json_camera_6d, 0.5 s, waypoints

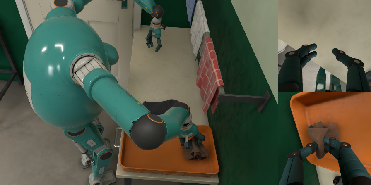R 233 229 1049, 34 67 66, -94 17 30, 7, tips 0 -22 145, 12 1 145, -12 1 146. L 90 -278 1470, -3 69 72, 60 59 -54, 40, tips 0 29 146, 12 -28 146, -12 -28 147. Base. Camera 1760, 4 -69 -72
{"right": {"position": [0.233, 0.229, 1.049], "rotation": [-0.090, 0.722, -0.686, -0.938, 0.171, 0.303], "gripper": 0.007, "thumb": [0.000, -0.022, 0.145], "index": [0.012, 0.001, 0.145], "middle": [-0.012, 0.001, 0.146]}, "left": {"position": [0.090, -0.278, 1.470], "rotation": [0.798, -0.417, 0.436, 0.602, 0.588, -0.539], "gripper": 0.040, "thumb": [0.000, 0.029, 0.146], "index": [0.012, -0.028, 0.146], "middle": [-0.012, -0.028, 0.147]}, "base": [0.000, 0.000, 0.000]}

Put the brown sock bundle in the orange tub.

{"right": {"position": [0.200, 0.247, 1.071], "rotation": [-0.091, 0.722, -0.685, -0.937, 0.171, 0.304], "gripper": 0.000, "thumb": [0.000, 0.000, 0.136], "index": [0.012, -0.013, 0.138], "middle": [-0.012, -0.014, 0.137]}, "left": {"position": [0.090, -0.278, 1.470], "rotation": [0.797, -0.417, 0.436, 0.603, 0.588, -0.539], "gripper": 0.041, "thumb": [0.000, 0.030, 0.146], "index": [0.012, -0.028, 0.146], "middle": [-0.012, -0.028, 0.147]}, "base": [0.000, 0.000, 0.000]}
